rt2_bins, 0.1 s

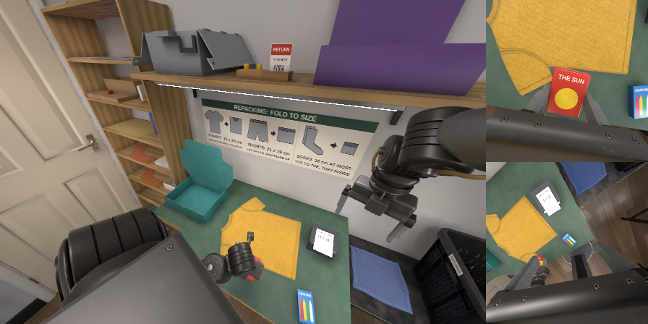R 527 30 420, 0 0 -100, 0 -100 0, 110. L 337 253 94, 31 10 -94, 30 -95 0, 59. Base. Head 46 34. Camera 112 63 796, 58 59 -56, 72 -70 0

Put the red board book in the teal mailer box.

0 128 128 128 128 128 128 0 129 138 133 129 126 130 124 128 128 128 128 128
